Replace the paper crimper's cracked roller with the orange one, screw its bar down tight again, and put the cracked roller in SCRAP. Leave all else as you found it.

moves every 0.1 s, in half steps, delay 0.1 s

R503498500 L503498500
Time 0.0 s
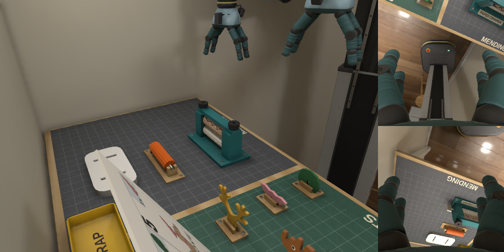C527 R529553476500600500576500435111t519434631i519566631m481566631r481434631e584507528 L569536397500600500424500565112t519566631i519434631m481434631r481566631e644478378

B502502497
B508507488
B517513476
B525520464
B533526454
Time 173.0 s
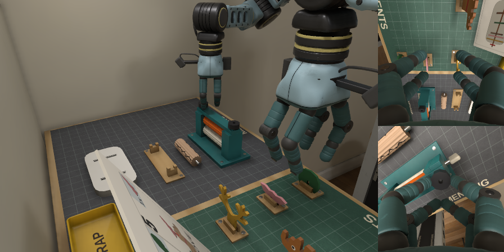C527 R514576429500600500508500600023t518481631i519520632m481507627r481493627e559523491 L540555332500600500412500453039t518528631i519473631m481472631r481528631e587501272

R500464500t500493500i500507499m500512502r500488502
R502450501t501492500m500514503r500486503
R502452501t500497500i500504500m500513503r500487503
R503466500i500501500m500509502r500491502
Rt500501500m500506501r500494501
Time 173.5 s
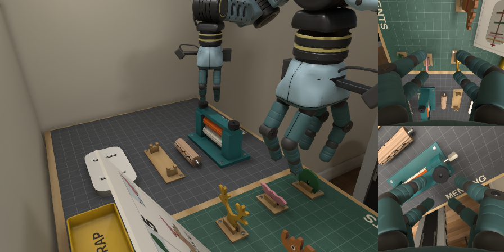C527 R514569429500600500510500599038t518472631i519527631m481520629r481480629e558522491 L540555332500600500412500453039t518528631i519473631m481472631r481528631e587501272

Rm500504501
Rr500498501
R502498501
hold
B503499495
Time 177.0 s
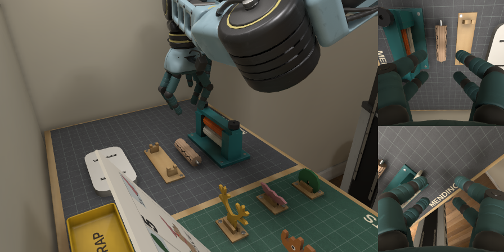C527 R506567452500600500528500596037t518473631i519527631m481526631r481474631e561522504 L498567402501600499410501456039t518528631i519473631m481472631r481528631e525516330

L502604501
L503568497
hold
L503514497
hold
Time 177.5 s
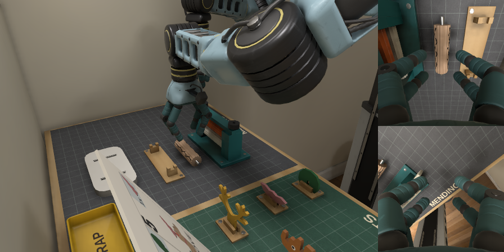C527 R507567451500600500528500596037t518473631i519527631m481526631r481474631e561522504 L497584403500600500411500454039t518528631i519473631m481472631r481528631e528521333

hold
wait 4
L501498496
hold
hold
hold
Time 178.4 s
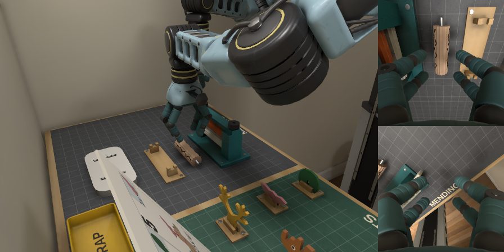C527 R507567451500600500528500596037t518473631i519527631m481526631r481474631e561522504 L497584403500600500411500455039t518528631i519473631m481472631r481528631e528521333

L501518498
L501536498
L501556498
L501564498
L503558500
L501544498
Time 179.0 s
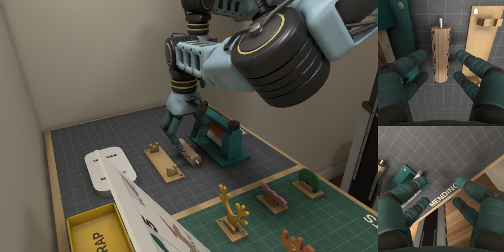C527 R507567451500600500528500596037t518473631i519527631m481526631r481474631e561522504 L497591403500600500411500455039t518528631i519473631m481472631r481528631e530523335

L501528498
L501518498
hold
Lt500495500i500505500m500505500r500494500
Lt500488500i500511500m500512500r500488500
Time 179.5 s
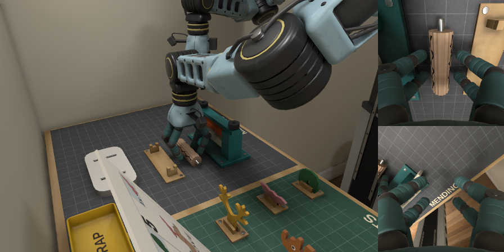C527 R507567451500600500528500596037t518473631i519527631m481526631r481474631e561522504 L497598403500600500411500455039t518528631i519473631m481472631r481528631e531524336

Lt500493500i500506500m500506500r500494500
Lt500492497i500514496m500514496r500487496
Lt500481491i500531485m500530485r500470485
Lt500471484i500544471m500543471r500457471
Lt500470484i500544470m500544470r500456470
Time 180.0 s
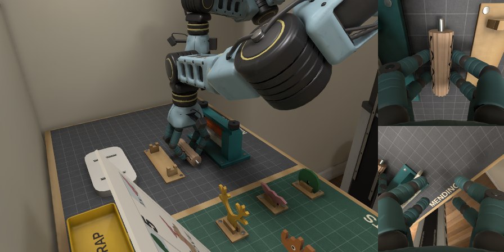C527 R507567451500600500528500596037t518473631i519527631m481526631r481474631e561522504 L497598403500600500411500455024t519520630i519480630m481480630r481520630e531524336

hold
Lt500472485r500458471
L504494498
L503478497
L501456496
L496424489
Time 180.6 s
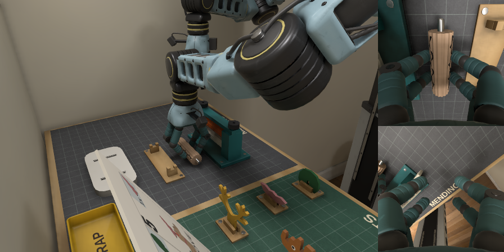C527 R507567451500600500528500596037t518473631i519527631m481526631r481474631e561522504 L497596403500600500411500455022t519519629i519480630m481481630r481519630e531524336

L489402473
L470406433
L451426392
L434456360
L427478344
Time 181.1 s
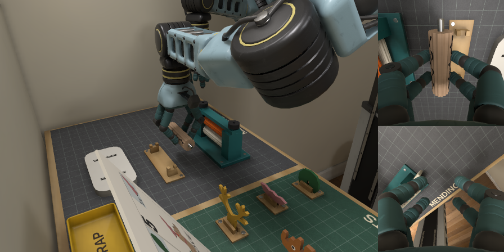C527 R507567452500600500528500596037t518473631i519527631m481526631r481474631e561522504 L492581392500600500411500454022t519519629i519480630m481481630r481519630e528519326

L424490338
L425496337
L425498337
L424498338
L425500339
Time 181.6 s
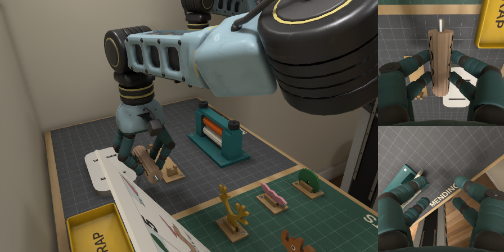C527 R507567451500600500528500596037t518473631i519527631m481526631r481474631e561522504 L476579360500600501411501455022t519519629i519480630m481481630r481519630e531513309

L429504348499498502500
L443518375
L459530409
L478528448
L492518475t500472486i500544469m500544470
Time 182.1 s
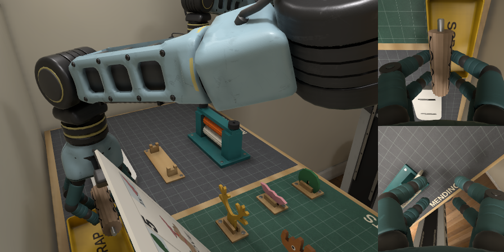C527 R506567451500600500528500596037t518473631i519527631m481526631r481474631e561522504 L464582335501600501411501454022t519519629i519481630m481481630r481519630e532509303

hold
hold
hold
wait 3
L502498504
hold
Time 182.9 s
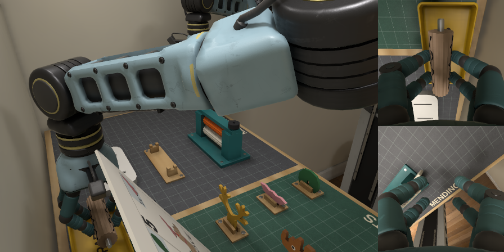C527 R506567451500600500528500596037t518473631i519527631m481526631r481474631e561522504 L463584333500600500411500454022t519519629i519481630m481481630r481519630e532509304

hold
hold
hold
L497512495
L492528491
L492548491
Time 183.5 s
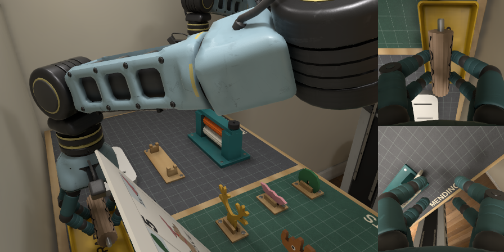C527 R507567451500600500528500596037t518473631i519527631m481526631r481474631e561522504 L463584333500600500411500454022t519519629i519481630m481481630r481519630e531509304

L495558493
L498552496
L501540498
L503524500
L503516500t500479491i500536479m500536480r500466481
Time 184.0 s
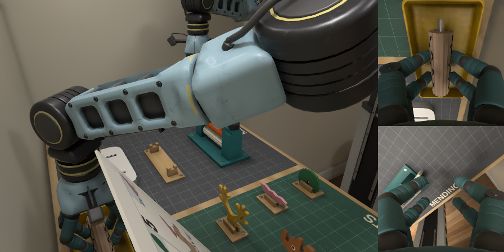C527 R506567451500600500528500596037t518473631i519527631m481526631r481474631e561522504 L461594332500600500411501454022t519519629i519481630m481481630r481519630e530513310

Lt500492497i500514495m500513495r500487495
L502504501t500501500i500499500m500499500r500501500
Lt500503500i500497500m500497500r500503500
L503500500i500497500m500497500r500503500
hold
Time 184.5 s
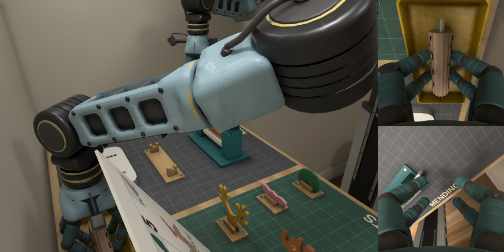C527 R507567451500600500528500596037t518473631i519527631m481526631r481474631e561522504 L461597332500600500411500454027t519521630i519478631m481478630r481521630e530513311

Lt500501500
hold
Li500499500m500499500r500501500
L503496500t500502501i500498500m500498500r500502500
L503480500
L504458501t500503502r500502501
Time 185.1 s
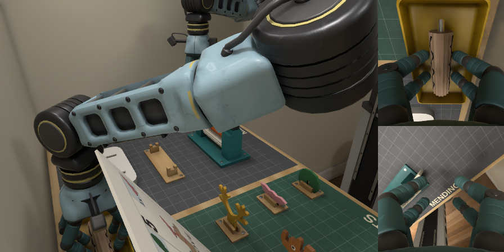C527 R507567451500600500528500596037t518473631i519527631m481526631r481474631e561522504 L461597331500600500411500454032t519524630i519476631m481476630r481524630e530513311

L509430508t500502501m500499501
L518410515
L537398533
L556396552
L570402563
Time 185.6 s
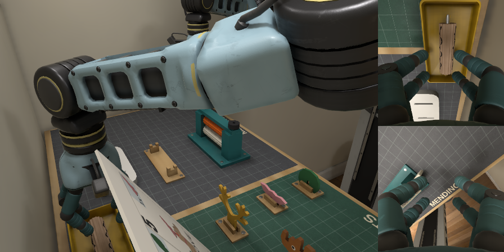C527 R506567451500600500528500596037t518473631i519527631m481526631r481474631e561522504 L464582335499600500411499454035t518526631i519475631m481474631r481526631e532509304

L574412567
L567428560
L556444549
L536464532
hold
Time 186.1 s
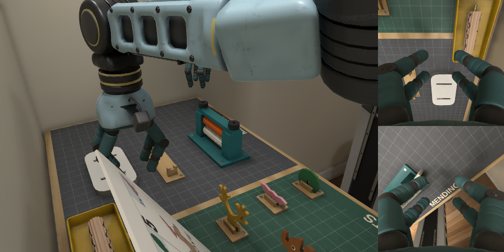C527 R507567451500600500528500596037t518473631i519527631m481526631r481474631e561522504 L477567346499600500411499454035t518526631i519475631m481474631r481526631e535506297

hold
hold
hold
hold
hold
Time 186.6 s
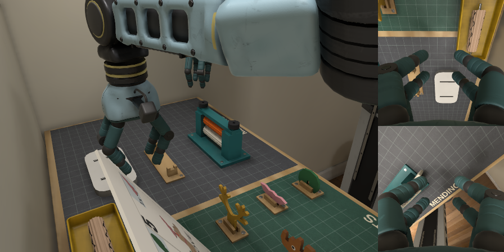C527 R506567451500600500528500596037t518473631i519527631m481526631r481474631e561522504 L478565347500600500411500454035t518526631i519475631m481474631r481526631e535505296

hold
hold
hold
hold
